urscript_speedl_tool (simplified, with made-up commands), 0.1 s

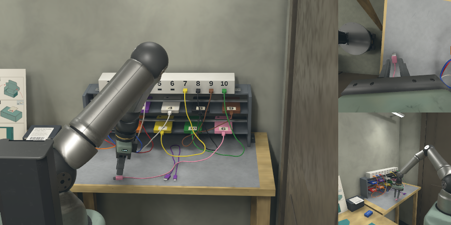R -196 938 1666, -20 98 3, -11 -6 99, 23. Camera 978, -1 40 91, 100 3 0

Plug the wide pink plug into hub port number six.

speedl(in_tool([-0.010, 0.000, 0.063, 0.07, 0.05, 0.01]), a=5)
rq_move(201)
